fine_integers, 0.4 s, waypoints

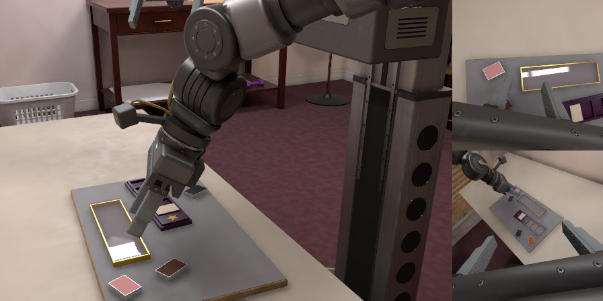R 442 -57 306, 42 65 -63, 81 -58 -5, 110. L 594 275 82, 46 -15 -87, -31 -95 1, 48. Camera 741 890 427, -39 -85 -37, -91 41 1
44202,-5683,30569,-22339,-11201,-10260,11000,59449,27546,8243,29259,-4551,7599,4786

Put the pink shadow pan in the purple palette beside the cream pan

44218,-5713,30557,-22337,-11200,-10255,11000,62887,32716,6934,30754,4229,8042,4786
